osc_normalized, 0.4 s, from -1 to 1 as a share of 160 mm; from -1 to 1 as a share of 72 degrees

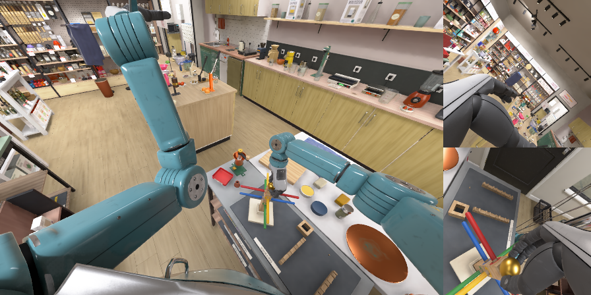R 464 -163 289, 30 11 -95, -93 -18 -31, 28, tips 15 24 125, 24 66 126, 6 66 125. L 569 267 835, 99 -15 5, -15 -99 0, 96, tips 15 12 123, 21 -106 124, 4 -106 125. Base. Camera 92 10 852, 72 9 -69, 13 -99 0

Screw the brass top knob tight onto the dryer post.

[-0.001, 0.016, 0.000, -0.001, 0.000, -0.412, 0.76, 0.003, 0.032, -0.013, -0.003, -0.022, -0.010, -0.006, -0.024, -0.010, 0.000, 0.000, 0.000, 0.000, 0.000, 0.000, -1.00, 0.000, 0.000, 0.000, 0.000, 0.000, 0.000, 0.000, 0.000, 0.000, 0.000, 0.000, 0.000]
